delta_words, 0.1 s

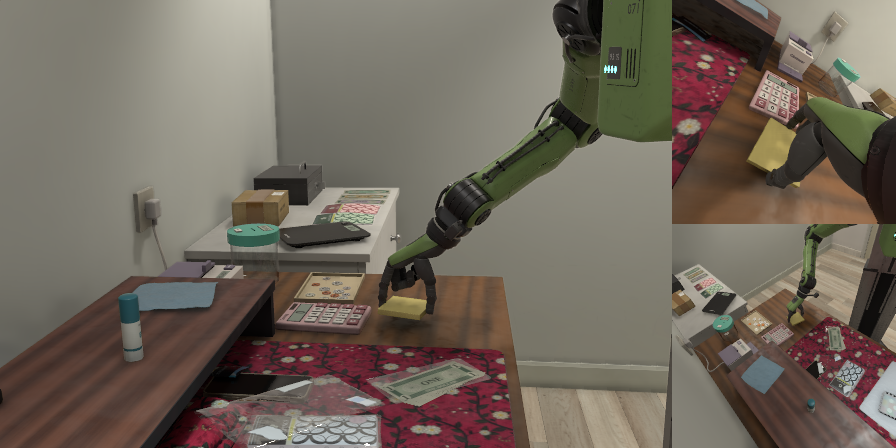R 118 470 1326, -3 100 -4, -91 -1 41, 51, tips 15 4 125, 16 95 126, 6 45 63, -10 43 55. Camera 1258, -1 23 97, 100 3 0

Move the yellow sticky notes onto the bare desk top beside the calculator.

R right 5 down 16 away 3 tipright 1 close 15t500514500i500488501m500499501r500499501
